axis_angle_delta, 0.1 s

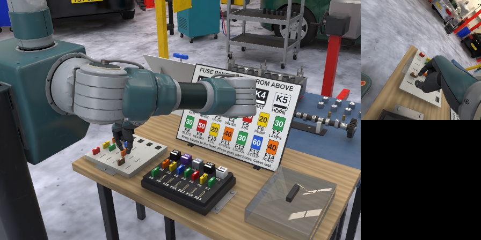R 368 123 948, -1 2 -100, 3 100 2, 6, tips 15 32 125, 16 62 126, 7 44 71, -10 41 64, -21 40 57. Base. Camera -364 -674 1610, 70 53 -47, 59 -81 -4

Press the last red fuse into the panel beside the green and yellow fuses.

position: 0.2 5.5 0.0; rotation: -0.67 -0.04 0.74 0.7; gripper: 0.6; thumb: 0.0 0.0 0.0; index: 0.0 0.0 0.0; middle: 0.0 0.1 0.1; ring: 0.0 0.0 0.2; little: 0.0 0.0 0.2
base: 0.0 0.0 0.0
